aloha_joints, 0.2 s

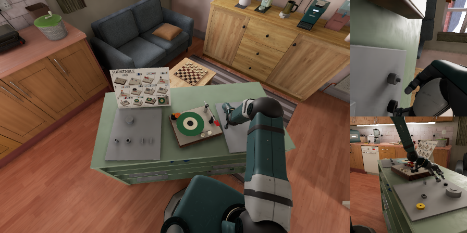R joints -18 74 84 -38 -62, 722 188 45, 68 -34 -65, 46 89 1, 19, tips 15 23 125, 15 71 126, 6 43 74. Torso joints 806. Base. Head 32 58. Camera -2 210 903, 45 28 -85, 53 -85 0
[-0.309, 1.294, 1.469, -0.655, -1.083, 0.20, 0.015, 0.023, 0.125, 0.015, 0.071, 0.126, 0.006, 0.043, 0.074, 0.806, 0.000, 0.000, 0.000, 0.558, 1.012]

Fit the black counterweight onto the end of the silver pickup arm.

[-0.308, 1.322, 1.457, -0.707, -1.138, 0.20, 0.015, 0.022, 0.125, 0.015, 0.071, 0.126, 0.006, 0.043, 0.074, 0.806, 0.000, 0.000, 0.000, 0.561, 1.012]
